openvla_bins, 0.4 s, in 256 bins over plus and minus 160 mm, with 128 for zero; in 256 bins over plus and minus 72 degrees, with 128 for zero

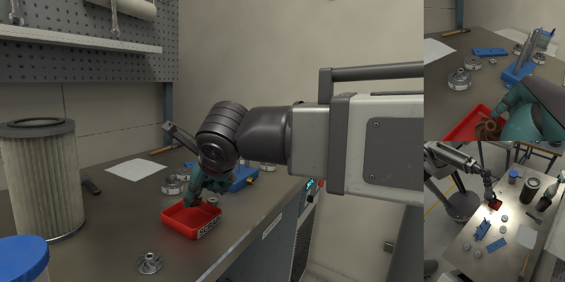R -38 118 529, -43 82 38, 37 -23 90, 17, tips 15 19 122, 15 70 123, 7 33 70, -8 29 64, -17 31 56. Base. Camera 319, 4 -96 -26

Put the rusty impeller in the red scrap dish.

126 157 137 128 127 127 5 129 135 125 129 120 124 128 128 128 128 128 128 128 128 128 128 128 128
